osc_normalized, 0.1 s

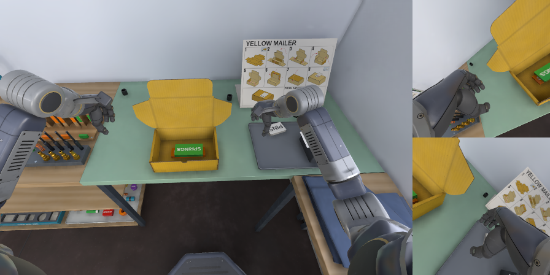R 570 -221 882, -1 0 -100, 97 23 -1, 64, tips 15 7 125, 21 86 125, 4 86 126, -12 87 122, -27 88 109. L 506 282 979, 1 1 -100, -100 0 -1, 34, tips 15 -22 125, 21 -71 126, 4 -71 125, -13 -72 122, -27 -74 109. Base. Camera 109 -3 1400, 62 -3 -78, -4 -100 0

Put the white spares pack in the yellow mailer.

[0.109, -0.158, -0.017, 0.005, 0.005, 0.040, -0.35, 0.000, 0.000, 0.000, 0.000, 0.000, 0.000, 0.000, 0.000, 0.000, 0.000, 0.000, 0.000, 0.000, 0.000, 0.000, 0.000, 0.000, 0.000, 0.000, 0.000, 0.000, 0.30, 0.000, 0.000, 0.000, 0.000, 0.000, 0.000, 0.000, 0.000, 0.000, 0.000, 0.000, 0.000, 0.000, 0.000, 0.000, 0.000, 0.000, 0.000]
